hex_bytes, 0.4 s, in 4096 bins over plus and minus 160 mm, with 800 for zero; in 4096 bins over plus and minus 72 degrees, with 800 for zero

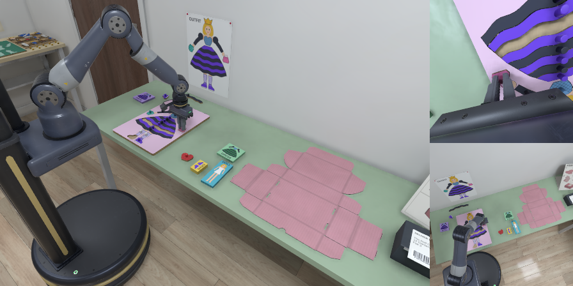R -143 735 1062, 0 100 -1, -77 1 63, 10. Base. Camera 763, 1 61 79, 100 -2 0

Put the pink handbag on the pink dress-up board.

803801829800800800FFF800800800
